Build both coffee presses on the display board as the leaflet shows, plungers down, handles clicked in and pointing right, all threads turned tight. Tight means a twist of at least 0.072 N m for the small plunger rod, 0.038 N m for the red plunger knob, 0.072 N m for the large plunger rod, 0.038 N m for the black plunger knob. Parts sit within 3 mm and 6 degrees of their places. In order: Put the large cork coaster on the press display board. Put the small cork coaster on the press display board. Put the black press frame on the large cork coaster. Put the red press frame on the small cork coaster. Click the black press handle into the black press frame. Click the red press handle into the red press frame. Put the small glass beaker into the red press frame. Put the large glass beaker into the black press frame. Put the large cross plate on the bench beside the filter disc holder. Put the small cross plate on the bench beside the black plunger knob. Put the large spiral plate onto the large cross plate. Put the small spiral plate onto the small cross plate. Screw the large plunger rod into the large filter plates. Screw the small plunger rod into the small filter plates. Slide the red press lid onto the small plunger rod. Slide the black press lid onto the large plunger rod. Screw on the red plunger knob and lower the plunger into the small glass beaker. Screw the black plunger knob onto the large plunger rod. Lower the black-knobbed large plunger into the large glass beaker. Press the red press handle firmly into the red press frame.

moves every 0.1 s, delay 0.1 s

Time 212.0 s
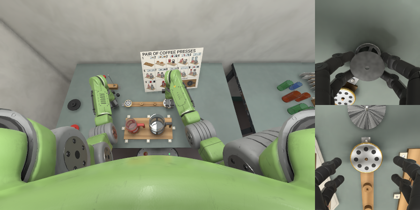C566 R518693340500600500500500400090t518447647i518553647m482553647r482447647e539622267 L416706341500600500450500587044t519530646i518470647m482470647r482530646e440635268 E500566

L500506499
hold
Li500501500
hold
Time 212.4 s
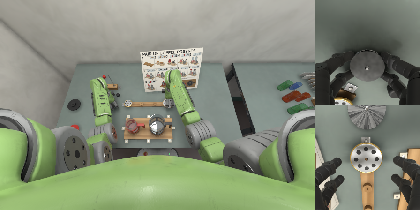C566 R518693340500600500500500400090t518447647i518553647m482553647r482447647e539622267 L415709341500600500450500587044t519530646i518470647m482470647r482530646e439635268 E500566

R500501500 Lt500503500i500497500m500497500r500503500
R500510500 Lt500509501i500491500m500490500r500509501
R501520500 Lt500512500i500485499m500485499r500512500
R502527500 Lt500509500i500485499m500485499
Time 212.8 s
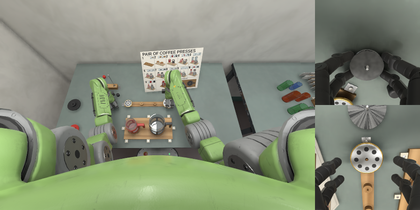C566 R518695341500600499500499400090t518447647i518553647m482553647r482447647e539623267 L415709341500600500450500587050t519533646i518468647m482467647r482533647e439635268 E500566

R502527501501500501500 L501499499i500488500r500507500
R501521500 Li500498500m500499500r500505500
R500514499t500502500i500498500m500498500r500503500 Li500503501m500503501
Rt500508500i500492500m500492500r500509500 Li500505500m500504501r500501500
